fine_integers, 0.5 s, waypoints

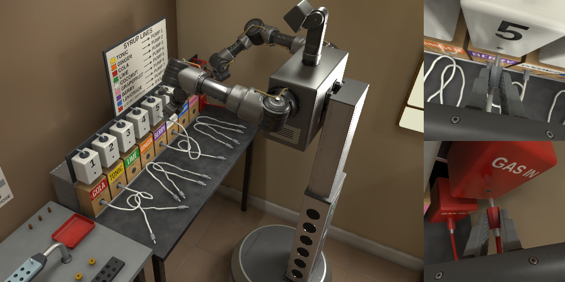R 696 -338 229, 65 -52 -55, 5 -69 72, 17. L 659 113 233, 49 4 -87, 8 -100 1, 17. Camera -325 1288 1295, 41 -67 -62, -84 -53 1
69561,-33757,22887,22374,4096,7941,1659,65877,11321,23315,-30208,-1280,-7917,1662

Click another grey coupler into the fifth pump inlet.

70461,-33395,23063,22376,4097,7934,0,66947,11434,23484,-30233,-1128,-7736,0
